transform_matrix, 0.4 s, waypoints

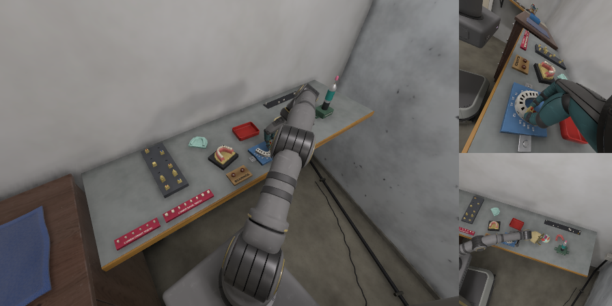R 333 -372 40, -13 9 -99, 51 86 1, 4, tips 13 26 104, 13 48 106, 6 37 54. Base. Head -39 48. Camera 1 108 608, 52 -43 -74, -63 -78 0
matrix: -0.851 0.509 -0.129 0.333 0.501 0.861 0.090 -0.372 0.157 0.012 -0.988 0.040; gripper: 0.004; thumb: 0.013 0.026 0.104; index: 0.013 0.048 0.106; middle: 0.006 0.037 0.054
base: 0.000 0.000 0.000
head: -0.682 0.830

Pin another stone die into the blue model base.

matrix: -0.851 0.509 -0.129 0.333 0.501 0.861 0.090 -0.371 0.157 0.012 -0.987 0.037; gripper: 0.000; thumb: 0.015 0.035 0.101; index: 0.015 0.040 0.102; middle: 0.006 0.038 0.053
